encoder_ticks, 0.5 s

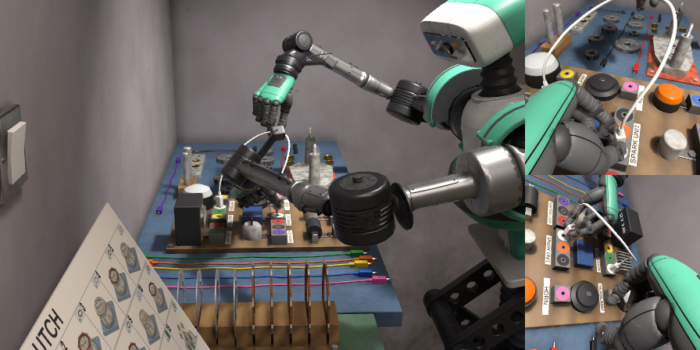R joints 50 75 -13 102 104 -88 -39, 477 -353 165, 8 -4 -100, 50 87 0, 12, tips 15 28 124, 15 66 125, 6 44 74, -10 40 66, -21 39 59. L joints 90 15 -84 74 123 -51 -4, 482 -164 60, -55 -37 -75, -51 86 -6, 1, tips 15 -36 124, 16 -59 126, 7 -44 66, -10 -42 58, -21 -40 53. Torso joints 192. Base. Camera 489 1377 591, 1 -96 -29, -100 -1 -2
2622,2897,1903,3212,3233,1050,1605,12,15,28,124,15,66,125,6,44,74,-10,40,66,-21,39,59,3071,2218,1091,2889,3445,1464,2004,1,15,-36,124,16,-59,126,7,-44,66,-10,-42,58,-21,-40,53,192,0,0,2048

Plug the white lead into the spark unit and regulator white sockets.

2623,2896,1903,3211,3232,1050,1605,12,15,28,124,15,65,125,6,44,74,-10,40,66,-21,40,59,3050,2219,1097,2884,3448,1467,1988,0,17,-41,123,17,-52,124,7,-44,66,-10,-42,58,-21,-40,53,192,0,0,2048
